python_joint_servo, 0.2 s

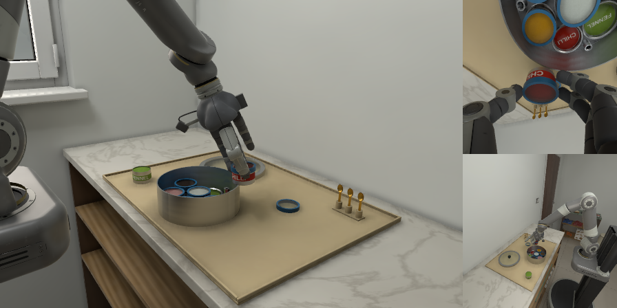R joints -27 15 -20 122 -36 36 -32, 570 -16 1001, 29 -28 -91, 62 78 -4, 55, tips 0 -40 176, 30 34 178, 0 39 178, -30 110 168. Torso joints 762. Base. Camera 25 -630 1300, 61 73 -32, 77 -64 1
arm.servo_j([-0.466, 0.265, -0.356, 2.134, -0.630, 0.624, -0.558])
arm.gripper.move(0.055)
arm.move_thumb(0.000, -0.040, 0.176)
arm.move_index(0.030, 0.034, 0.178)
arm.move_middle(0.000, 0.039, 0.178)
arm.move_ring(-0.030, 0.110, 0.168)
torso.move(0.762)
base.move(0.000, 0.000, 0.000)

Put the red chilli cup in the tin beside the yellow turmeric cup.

arm.servo_j([-0.481, 0.242, -0.289, 2.172, -0.629, 0.550, -0.652])
arm.gripper.move(0.040)
arm.move_thumb(0.000, -0.037, 0.175)
arm.move_index(0.030, 0.035, 0.178)
arm.move_middle(0.000, 0.035, 0.178)
arm.move_ring(-0.030, 0.110, 0.167)
